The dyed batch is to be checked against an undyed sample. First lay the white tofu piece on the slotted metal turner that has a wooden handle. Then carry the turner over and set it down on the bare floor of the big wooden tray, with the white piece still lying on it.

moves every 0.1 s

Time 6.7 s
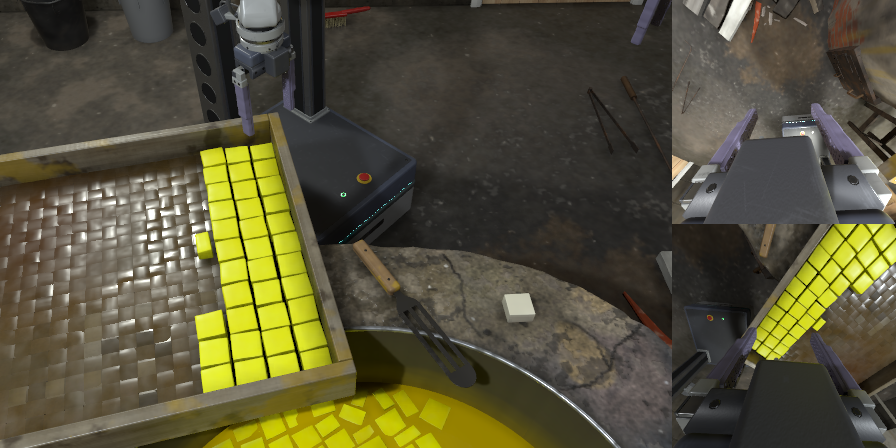C549 R477663444500600500433500426080e474600470 L656663513500600500433500426080e637600530

R500499501500500500484 L500499501
R505499500499501499500
R513499498498502498500
R529498494495506495500
R547497490491509492500
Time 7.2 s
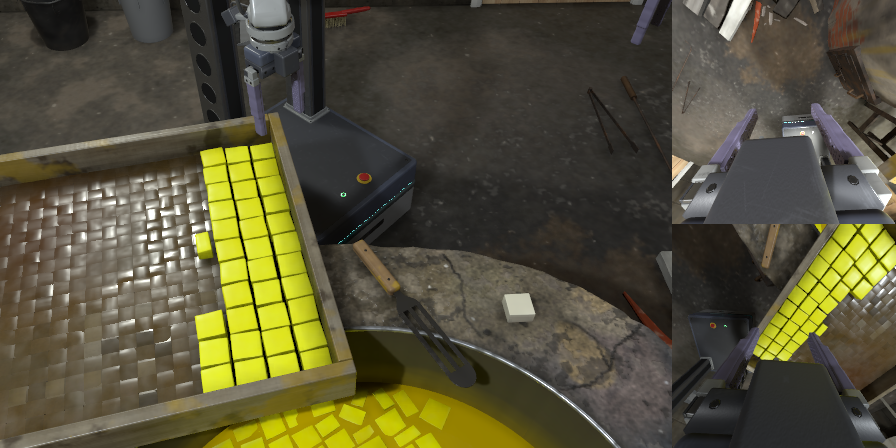C549 R484663443504600496429500430068e476600470 L656663513500600500433500426080e637600530

R560496488489512490500 L500499500
R564494487488513490500
R563493487489513491500
R563492486489512492500
R562491487490512493500
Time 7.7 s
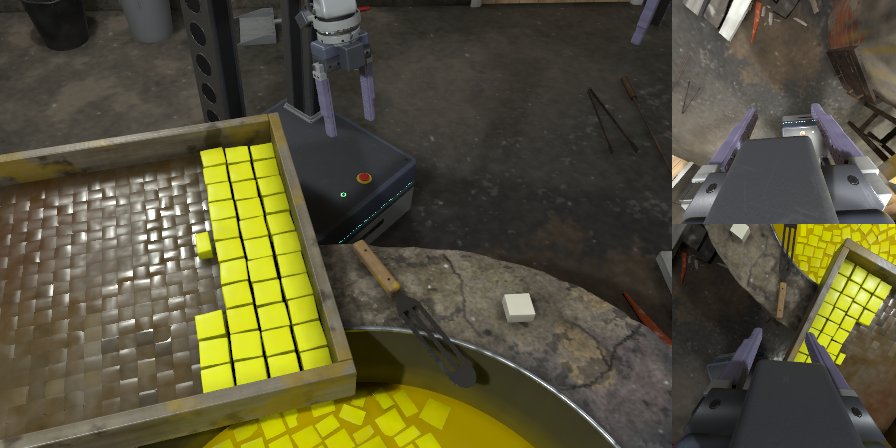C549 R514661437515596476416500446064e494600476 L656663513500600500433500426080e637600530

R562491486490513494500
R562491487490513495500
R561491487491513496500
R561491488491512496500
R560491487492512496500
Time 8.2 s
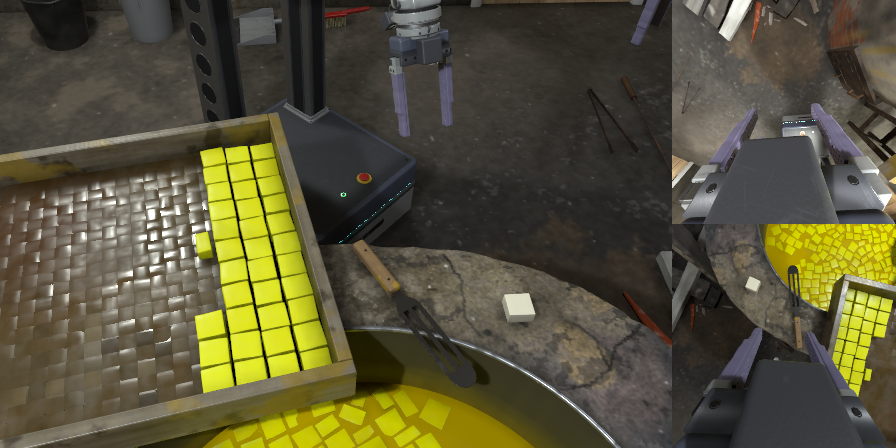C549 R543657432515590459407499464064e518600478 L656663513500600500433500426080e637600530

R561492488493512497500
R561492488494513498500
R560493488495513498500
R560494488495513499500
R556495489497512499500
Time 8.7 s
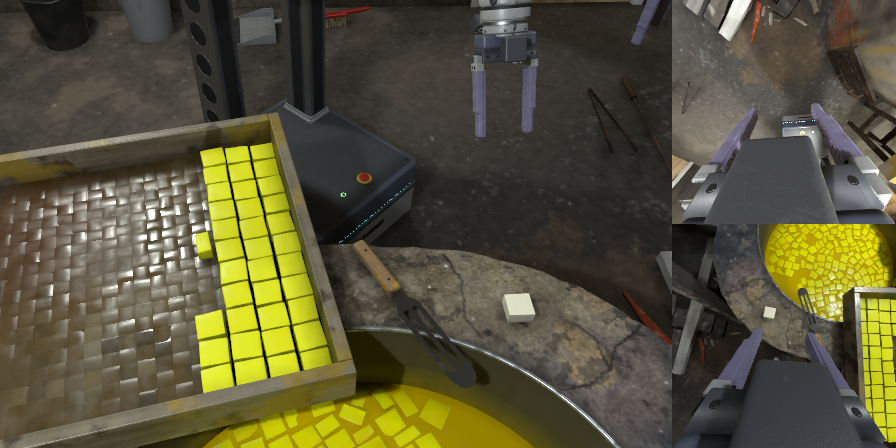C549 R572654426507586449401500485064e547600477 L656663513500600500433500426080e637600530

R551496491497511499500
R539497493498508499500
R526497496499506500500
R514498498
hold
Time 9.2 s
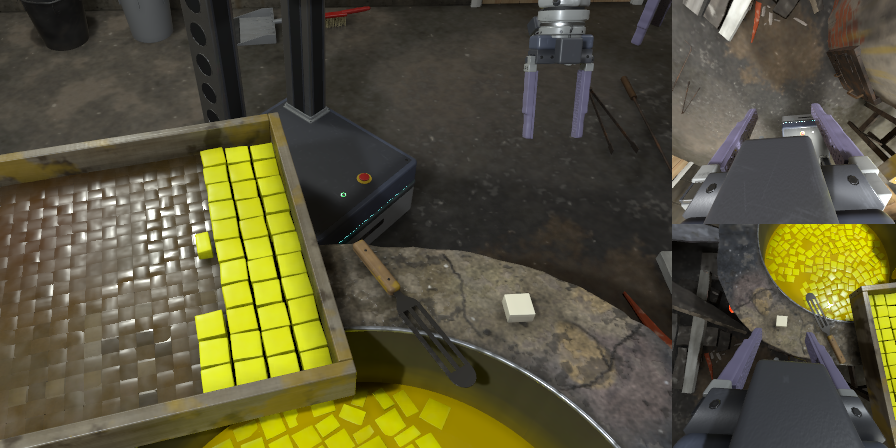C549 R587654424502585447400500496064e567600475 L656663513500600500433500426080e637600530

hold
hold
hold
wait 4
R499501501 L499501501
R499504501e499506501 L499505501e500506500
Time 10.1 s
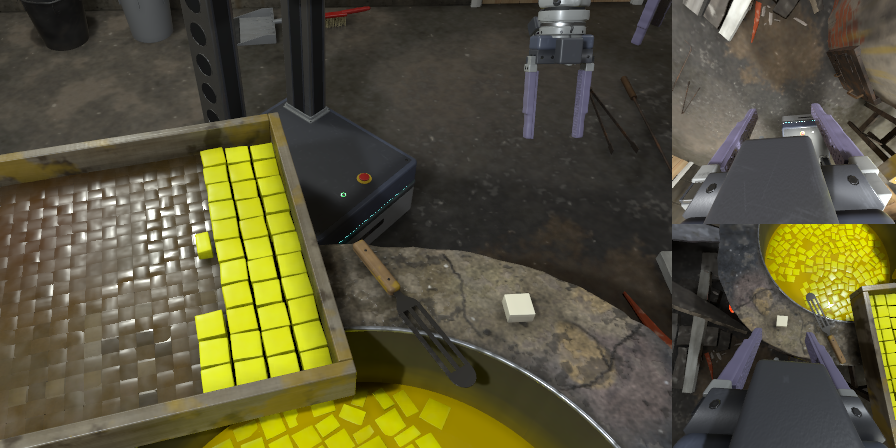C549 R587654424502585447400500496064e567601475 L656663513500600500433500426080e637601530

R499509501e499511501 L500510501e500511500
R499514500e499515500 L500514500e500515500
R499518500e499520500 L500518500e500520500
R499522500e500522499 L499522500e500522500
R499526501e500525499 L499526501e500525500
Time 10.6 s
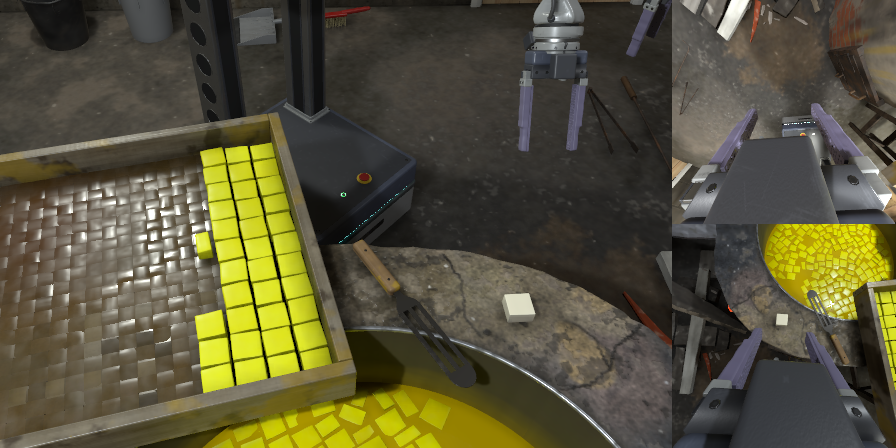C549 R587661424502585447400500496064e567608475 L656671513500600500433500426080e638608530

R500530501e500526497 L499530501e500526500
R500530501e500525497 L500531501e500525500
R500529500e500525498 L500531500e500525500
R499527500e500525500 L500530500e500525500
R499528501e500525500 L499531500e500525500
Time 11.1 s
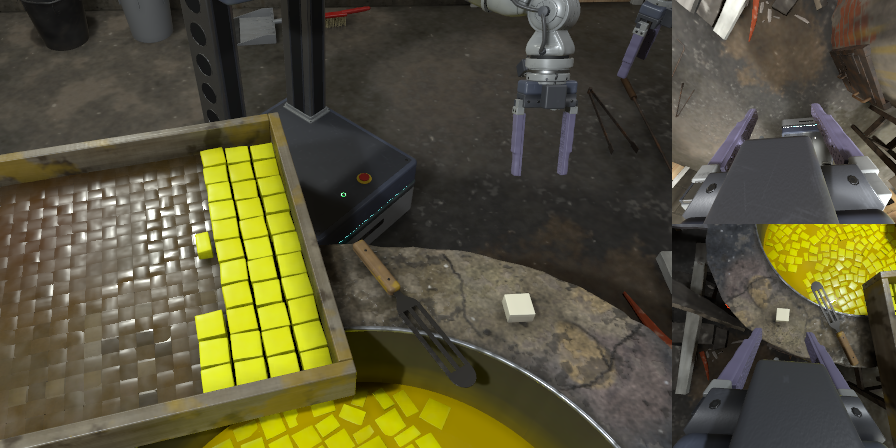C549 R587674424502586448400500496064e567621474 L656683513500600500433500426080e638621530

R499528501e500525500 L499530501e500525500
R500528501e500525500 L499530501e500525500
R500527500e500525500 L500530501e500525500
R500527500e500525500 L500530500e500525500
R499528501e500525500 L500530500e500525500
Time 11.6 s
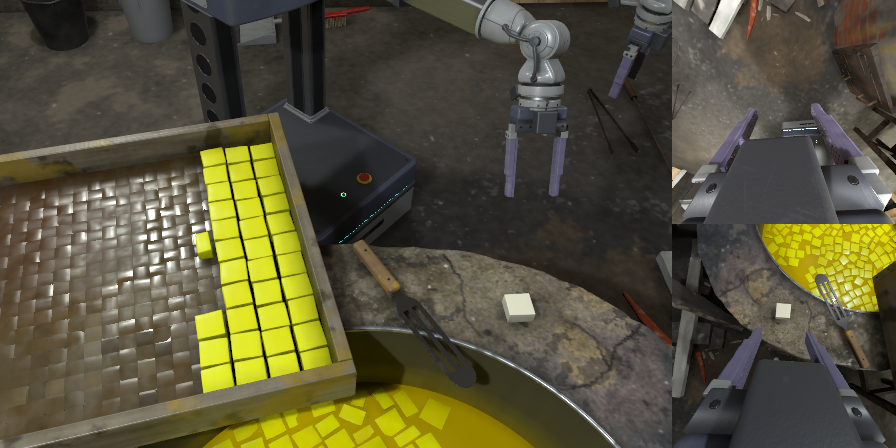C549 R587687424502585448400500496064e567633474 L656696513500600500433500426080e638633530

R499528501e500525500 L499531501e500525500
R499528501e500525500 L499531501e500525500
R499528500e500525499 L499531501e500525500
R500528500e500525499 L500531500e500525500
R500528500e500525500 L500531500e500525500
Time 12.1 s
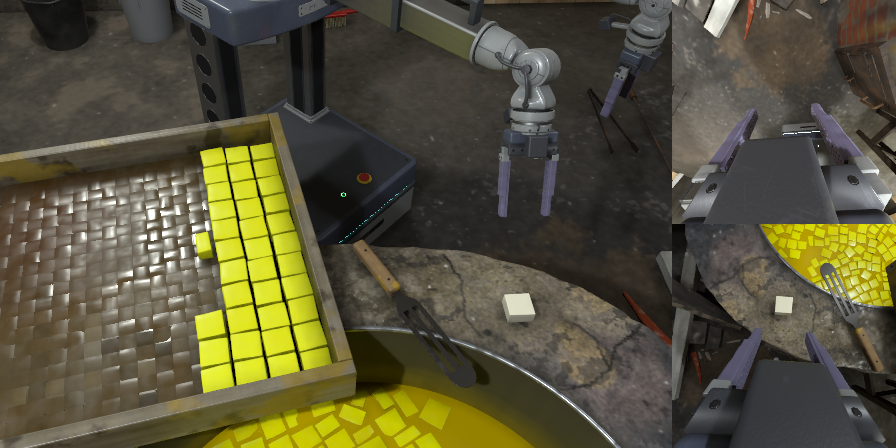C549 R587699424502586448400500496064e567646474 L656708513500600500433500426080e637646530

R500528501e500525500 L500530500e500525500
R499529501e500525500 L499531501e500525500
R499528501e500525500 L499530501e500525500
R499528500e500525500 L499531501e500525500
R500528500e500525500 L500531500e500525500
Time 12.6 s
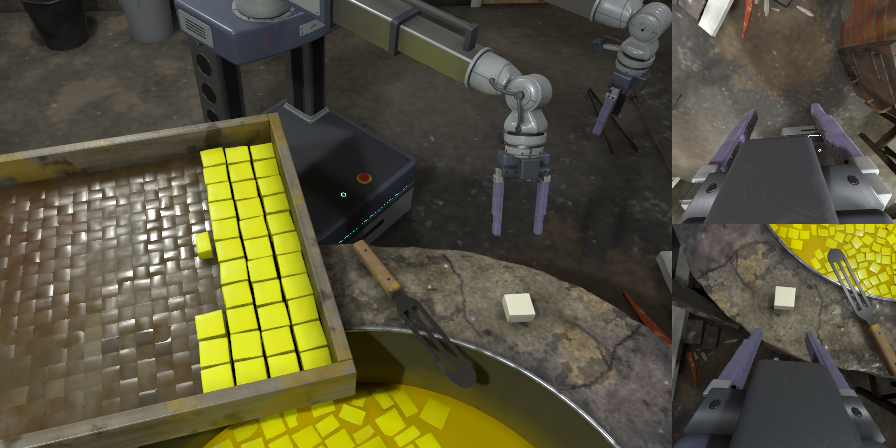C549 R587712424502586448400500496064e567658474 L656721513500600500433500426080e637658530

R500527501e500525500 L500530500e500525500
R500527501e500525501 L500530500e500525500
R499528501e500525500 L499531501e500525500
R499528500e500525499 L499531501e500525500
R499527500e500525500 L500529500e500525500
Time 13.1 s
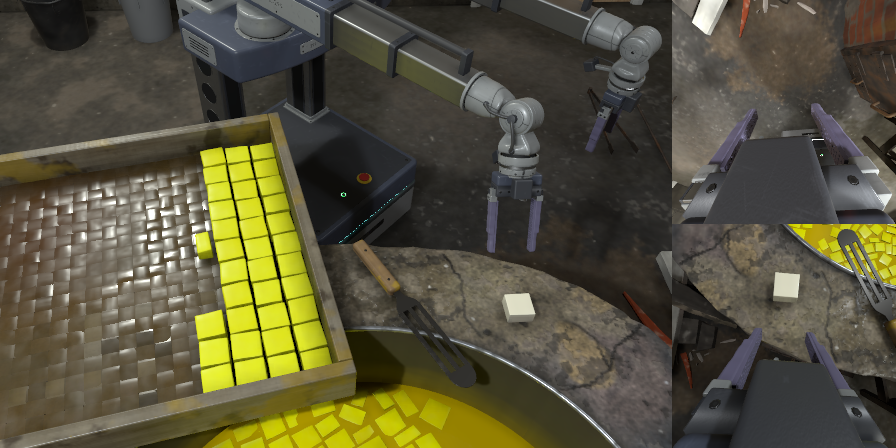C549 R587724424502586448400500496064e567671474 L656733513500600500433500426080e637671530

R500524500e500525502 L500527500e500525500
R500520501e500524504 L500522500e500524500
R500514501e500517503 L499516501e500517500
R500508501e500510501 L499508501e500510500
hold
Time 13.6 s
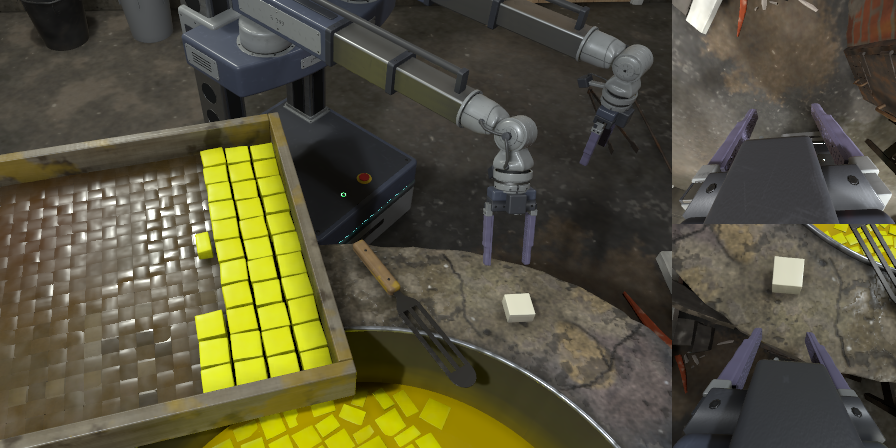C549 R587733424502585447400500496064e567680475 L656743513500600500433500426080e637680530

L500500500
hold
L500499500
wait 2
R500499493500500500491
R500499485
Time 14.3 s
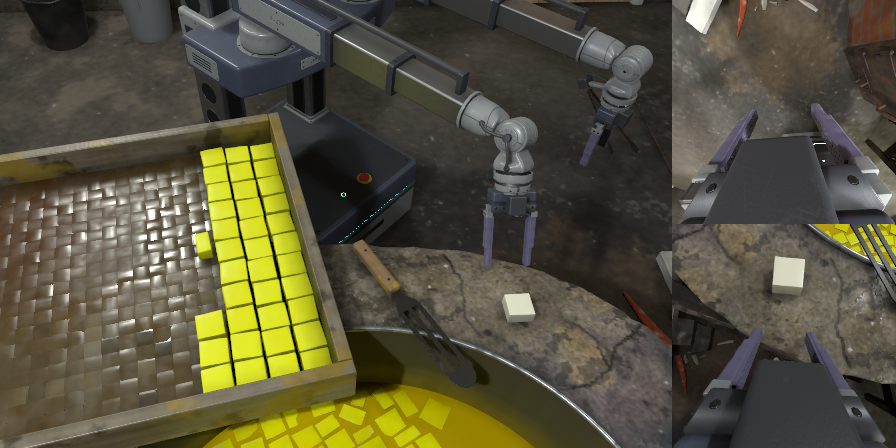C549 R587734423502585447400500496064e567680474 L656743513500600500433500426080e637680530

R501500474
R501500467501500499500
R501500462
R500500461501500500500
R501500466501500500500
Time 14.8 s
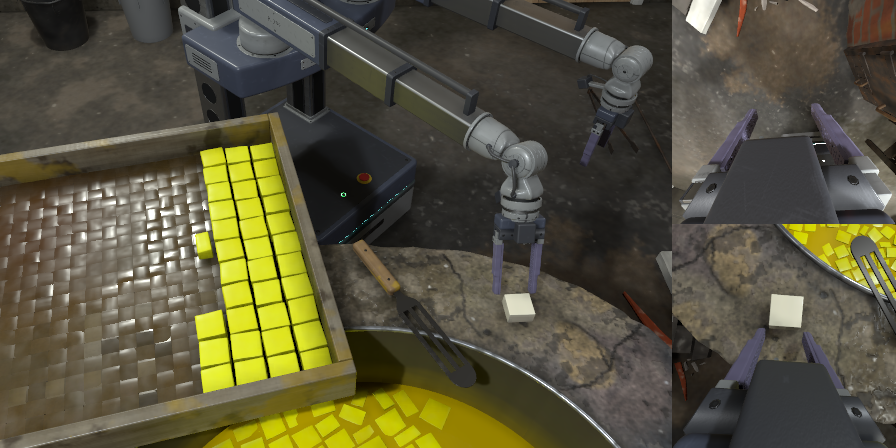C549 R588734406502586448400500496055e569680459 L656743513500600500433500426080e637680530

R500500470502500500500
R500500478
R500499486
hold
hold
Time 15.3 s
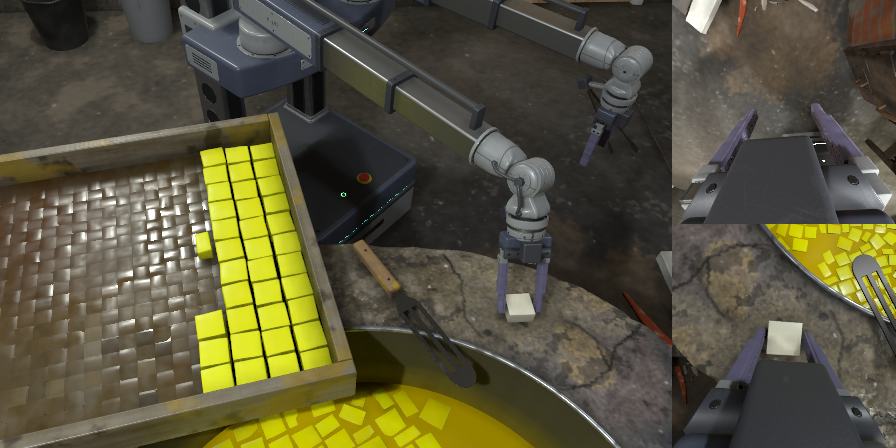C549 R588735398502586450400500496055e570680449 L656743513500600500433500426080e637680530

R500498500500500500491
hold
hold
hold
R499498501
hold
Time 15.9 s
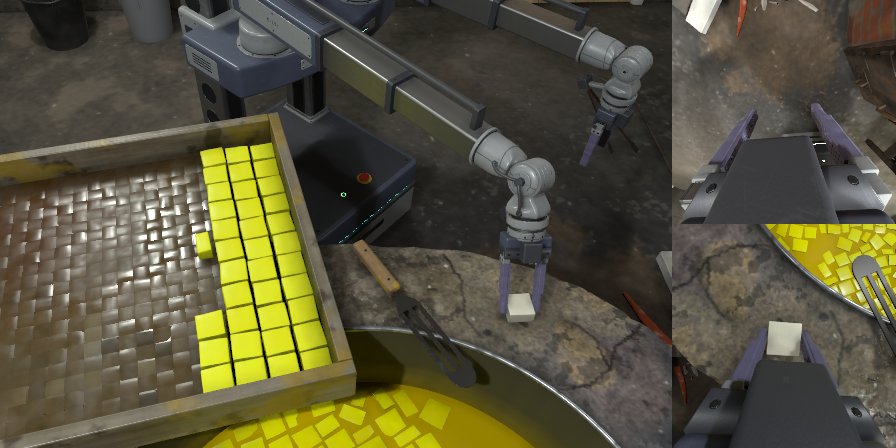C549 R588735398502586450400500496047e570680449 L656743513500600500433500426080e637680530

R499498501500500500493
hold
hold
R500499500500500500490
hold
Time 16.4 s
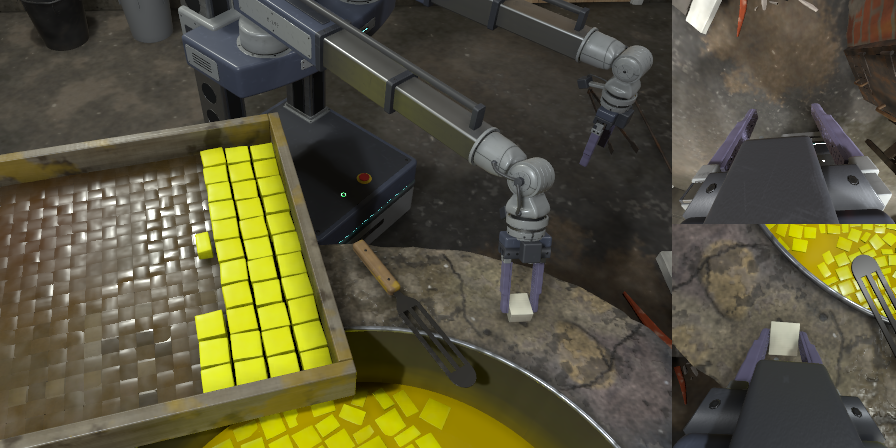C549 R588735398502586450400500496040e570680449 L656743513500600500433500426080e637680530

R500499500500500500503
hold
hold
hold
hold
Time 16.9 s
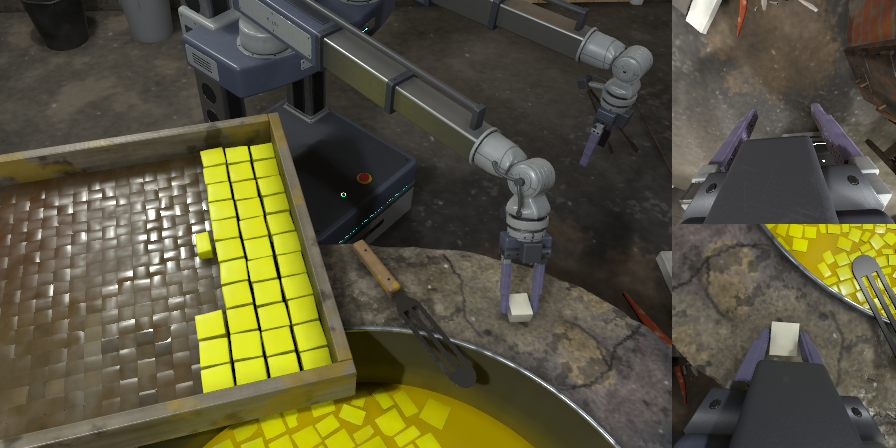C549 R588735398502587450400500496043e571680449 L656743513500600500433500426080e637680530

hold
hold
hold
R500498501500500500497
R500498501500500500508
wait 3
R499497500 L500497501
R499491500e499493500 L500491501e500493500
R500499501e500500500 L500499500e500500500
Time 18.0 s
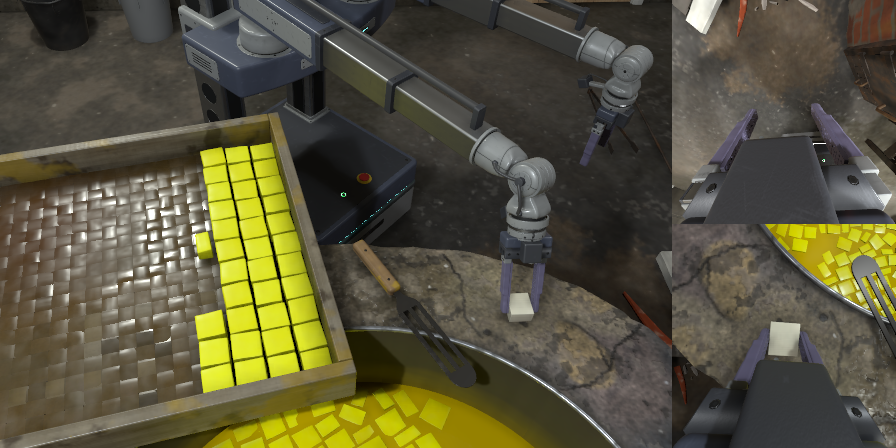C549 R588734398502587450400500496042e571680449 L656743513500600500433500426080e638680530

R500501501 L499501500
hold
hold
hold
hold
R500493501e500494500 L500493501e500494500
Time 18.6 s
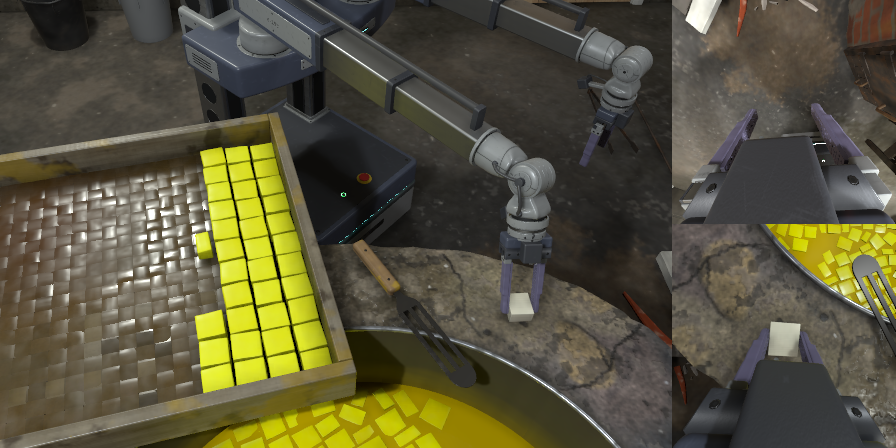C549 R588735398502587450400500496042e571680449 L656743513500600500433500426080e637680530

R500485501e500486500 L500485501e500486500
R500476501e500479501 L500477501e500479500
R499474501e500476500 L499475501e500476500
R499479500e500481500 L499479500e500481500
R499488500e500490500 L500488500
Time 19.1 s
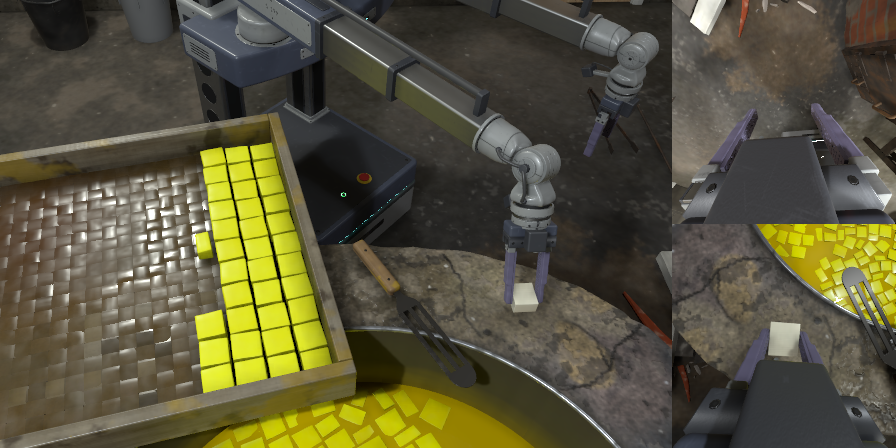C549 R588727398502587450400500496042e571672449 L656736513500600500433500426080e637672530

L500496500
R500499501
hold
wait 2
R493498499500498500500
R485498497500495500500
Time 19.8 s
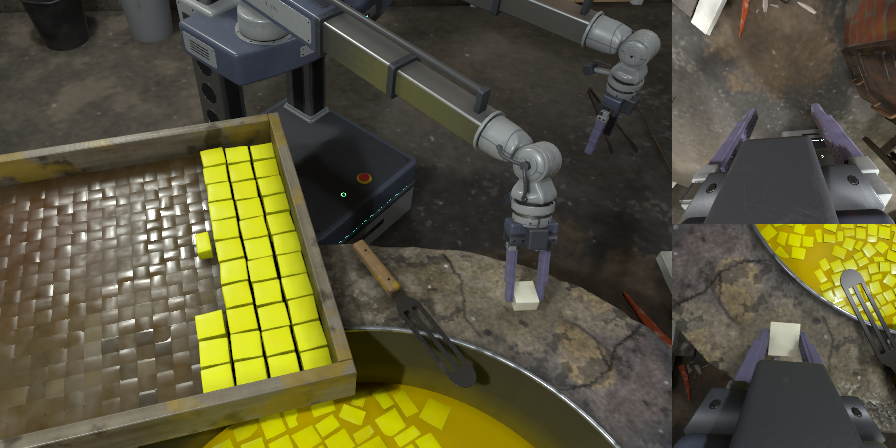C549 R588726398502587450400500495042e570671449 L656734513500600500433500426080e638671530

R469498494500490500500
R457498492500486500500
R448498489500483500500
R446498489500482500500
R447498489500482500500
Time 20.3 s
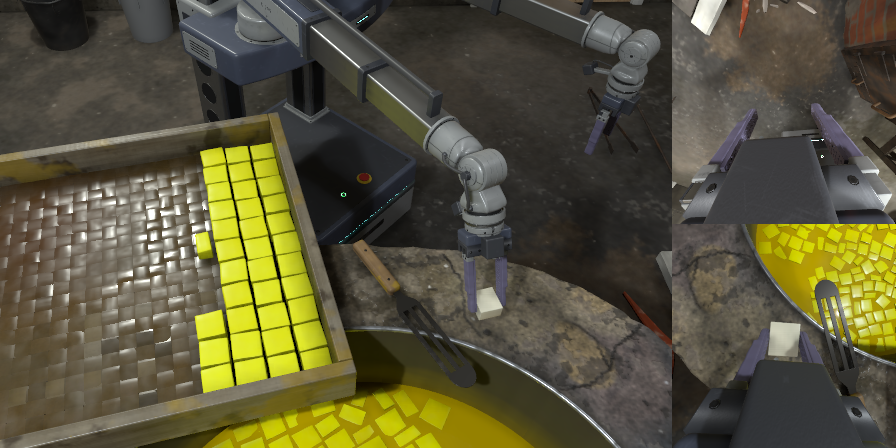C549 R569726393513587452404500473042e547671445 L656734513500600500433500426080e638671530

R448498490500482500500
R452498491500484500500
R458498492499486500500
R470498494499490500500
R480499496500493500500
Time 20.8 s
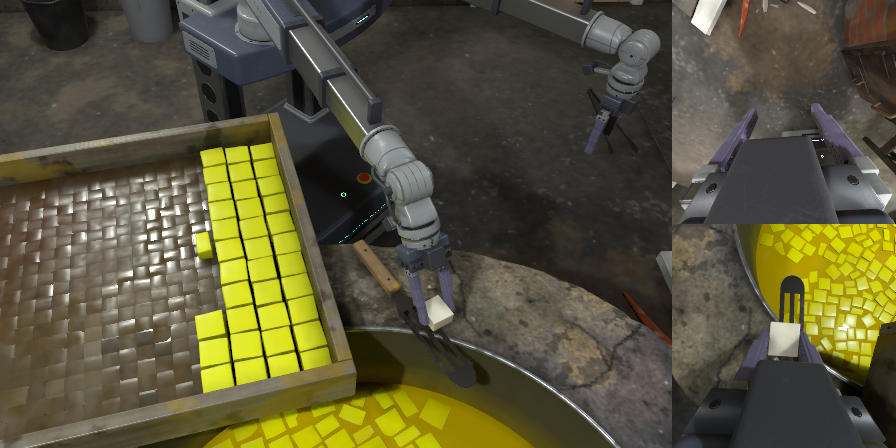C549 R548726388525586456413500450042e522671439 L656734513500600500433500426080e638671530

R491499499
R496499500
hold
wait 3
R501498501
hold
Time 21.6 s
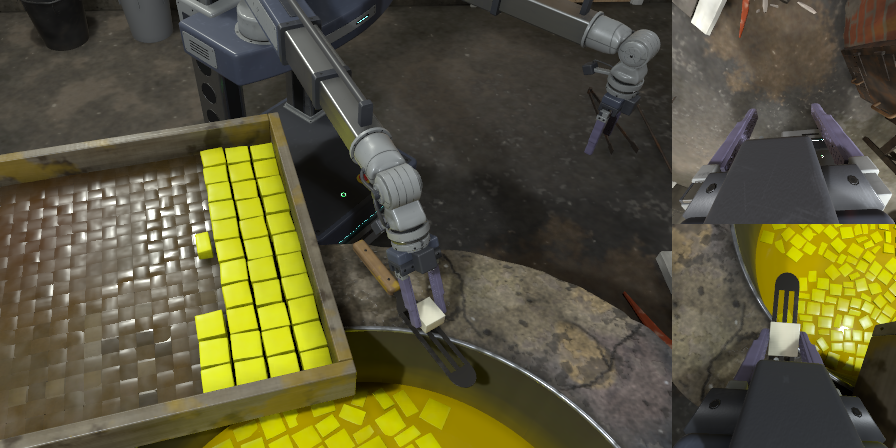C549 R546726388526587457415500448042e519671438 L656734513500600500433500426080e637671530

hold
hold
R500499501
R500503501e500505500 L500504501e500505500
R500510501e500512501 L500511501e500512500
R500516501e500518500 L500516501e500518500
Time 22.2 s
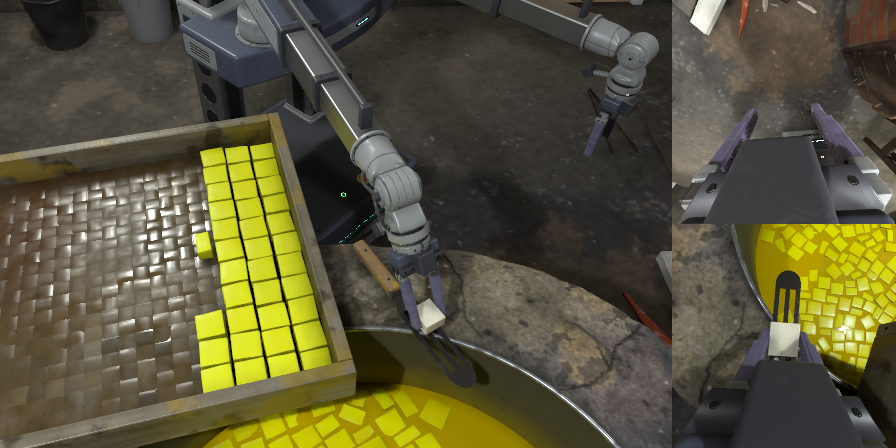C549 R546728388527586457415500448042e520673438 L656737513500600500433500426080e638673530

R500515500e500516500 L500515500e500516500
Re500509500 L500508500
hold
R499498501
hold
hold
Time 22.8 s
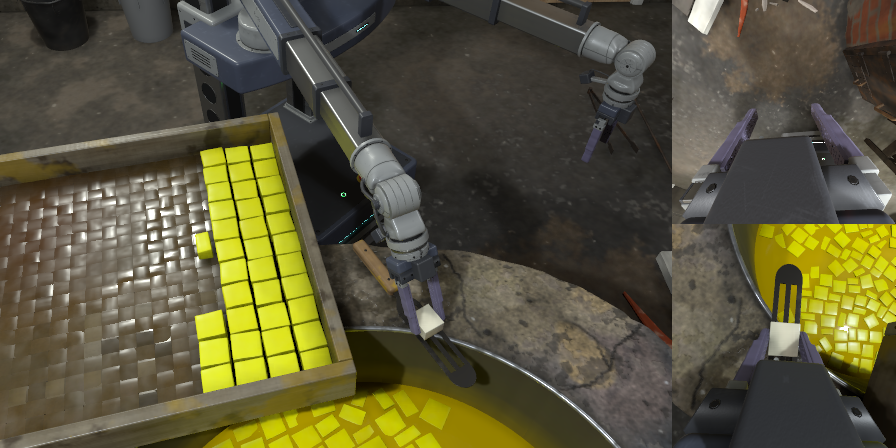C549 R546732388526587458415500448042e519677438 L656740513500600500433500426080e638677530

hold
R500499501500500501500
R499500501501501501520
hold
hold
hold
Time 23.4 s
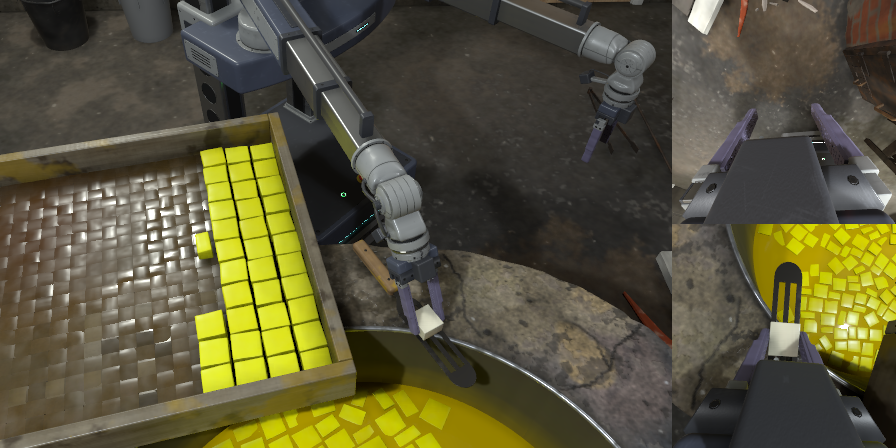C549 R546732388525587458414500449046e520677438 L656740513500600500433500426080e638677530

hold
hold
hold
hold
R500499501500500501504
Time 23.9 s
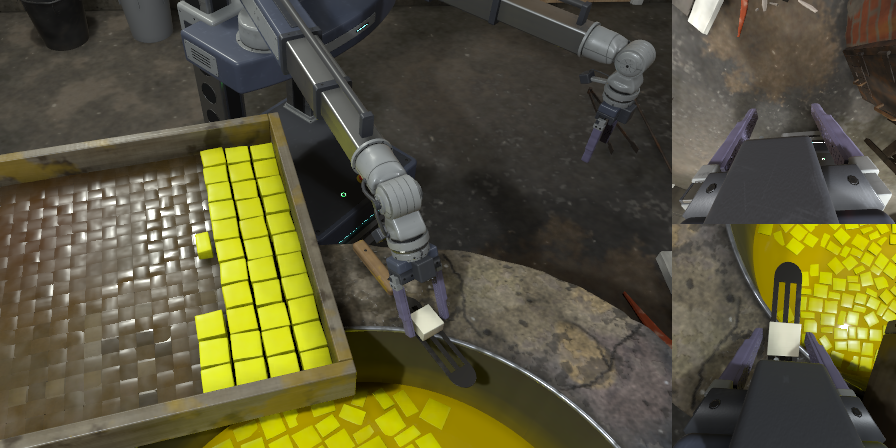C549 R546732388525587458414500449066e520677438 L656740513500600500433500426080e638677530

R497499506
R492499514
R484500529501500500500
R477502541503500501500
R475504545505500503500
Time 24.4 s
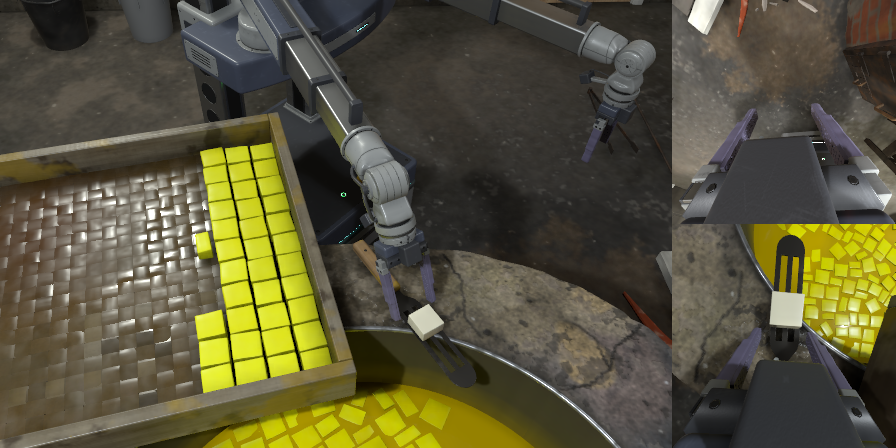C549 R539733399524589460414500449066e516677446 L656740513500600500433500426080e638677530

R477506540506500504500
R484505529506500503500
R489504519505500502500
R495501510
R498500504
